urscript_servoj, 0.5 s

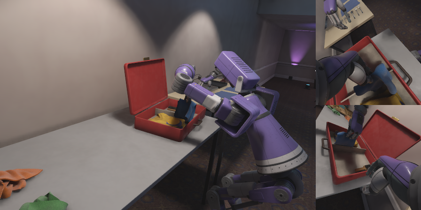R joints 129 66 -69 87 114 -79 -34, 558 -285 184, 4 8 -100, 53 84 9, 37, tips 15 21 124, 21 72 125, 4 73 126, -12 72 122. L joints 149 23 -94 91 112 -80 -7, 499 7 165, -10 36 -93, -25 89 37, 3, tips 14 -32 125, 22 -50 126, 5 -50 126, -12 -48 122. Torso joints 251. Base. Camera -317 1262 604, 62 -72 -31, -73 -67 9
servoj([2.2512, 1.1443, -1.1973, 1.5182, 1.9843, -1.3704, -0.5893]) # right
rq_move(158) # right
set_thumb([0.015, 0.021, 0.124]) # right
set_index([0.021, 0.072, 0.125]) # right
set_middle([0.004, 0.073, 0.126]) # right
set_ring([-0.012, 0.072, 0.122]) # right
servoj([2.6027, 0.4045, -1.6326, 1.5826, 1.9609, -1.3963, -0.1212]) # left
rq_move(247) # left
set_thumb([0.014, -0.032, 0.125]) # left
set_index([0.022, -0.050, 0.126]) # left
set_middle([0.005, -0.050, 0.126]) # left
set_ring([-0.012, -0.048, 0.122]) # left
set_torso([0.251])
set_base([0.000, 0.000, 0.0000])

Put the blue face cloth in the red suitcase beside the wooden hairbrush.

servoj([2.2497, 1.1445, -1.1975, 1.5181, 1.9850, -1.3691, -0.5903]) # right
servoj([2.5628, 0.1624, -1.7050, 1.3672, 1.9316, -1.4596, -0.1205]) # left
rq_move(255) # left
set_thumb([0.022, -0.082, 0.096]) # left
set_index([0.018, -0.021, 0.109]) # left
set_middle([0.005, -0.036, 0.117]) # left
set_ring([-0.013, -0.047, 0.122]) # left
